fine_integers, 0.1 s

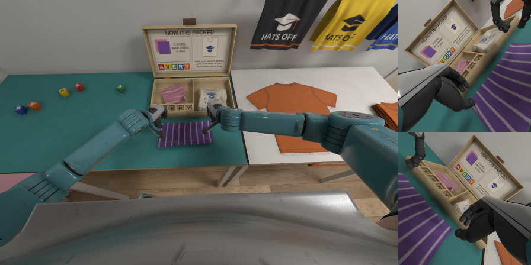R 504 -78 853, 17 3 -98, 97 18 17, 20, tips 15 29 124, 21 64 125, 4 65 125. L 496 148 845, 14 -3 -99, -95 27 -14, 29, tips 15 -25 125, 21 -69 125, 4 -69 125. Base. Head -3 61. Camera 110 -3 1420, 49 -2 -87, -4 -100 0
50368,-7776,85271,19296,23301,2040,2011,1502,2927,12443,2082,6415,12504,418,6460,12548,49621,14758,84519,-18344,24335,-1636,2865,1505,-2497,12469,2123,-6871,12537,416,-6853,12512,0,0,0,-445,10615

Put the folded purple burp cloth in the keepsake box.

49875,-8565,86161,19257,23671,1642,2323,1502,2627,12443,2082,6715,12504,418,6660,12548,49032,14163,85212,-17242,25538,-1380,3105,1505,-2297,12469,2123,-7071,12538,416,-7053,12512,22,-3,-2,-439,10613
